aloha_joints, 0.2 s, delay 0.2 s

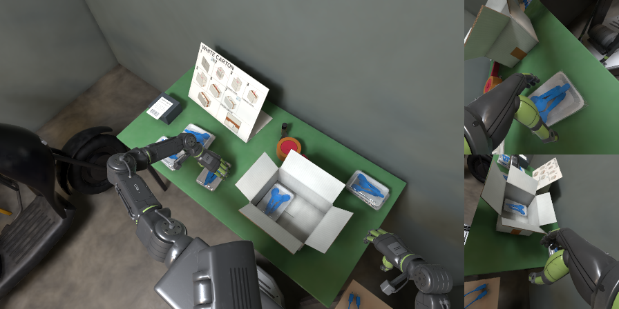R joints 45 67 -28 112 98 -79 -24, 421 -274 269, 0 1 -100, 50 87 1, 71, tips 15 4 124, 21 89 126, 4 90 125, -13 91 122, -28 92 108. L joints 51 77 -80 86 122 -52 -98, 387 414 32, 11 9 -99, -12 99 7, 96, tips 15 20 118, 21 -114 120, 4 -115 121, -13 -115 117, -28 -111 98. Torso joints 452. Base. Camera 47 -91 1311, 32 34 -89, 63 -77 -7
[0.888, 1.352, -1.391, 1.501, 2.127, -0.912, -1.713, 1.00, 0.015, 0.020, 0.118, 0.021, -0.114, 0.120, 0.004, -0.115, 0.121, -0.013, -0.115, 0.117, -0.028, -0.111, 0.098, 0.788, 1.177, -0.492, 1.954, 1.702, -1.381, -0.423, 0.74, 0.015, 0.004, 0.124, 0.021, 0.089, 0.126, 0.004, 0.090, 0.125, -0.013, 0.091, 0.122, -0.028, 0.092, 0.108, 0.452, 0.000, 0.000, 0.000]

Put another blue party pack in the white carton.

[0.865, 1.333, -1.392, 1.475, 2.136, -0.895, -1.741, 1.00, 0.015, 0.019, 0.119, 0.021, -0.114, 0.120, 0.004, -0.114, 0.121, -0.013, -0.115, 0.117, -0.028, -0.112, 0.097, 0.788, 1.178, -0.492, 1.955, 1.703, -1.381, -0.422, 0.75, 0.015, 0.004, 0.124, 0.021, 0.090, 0.126, 0.004, 0.090, 0.125, -0.013, 0.091, 0.122, -0.028, 0.093, 0.108, 0.452, 0.000, 0.000, 0.000]
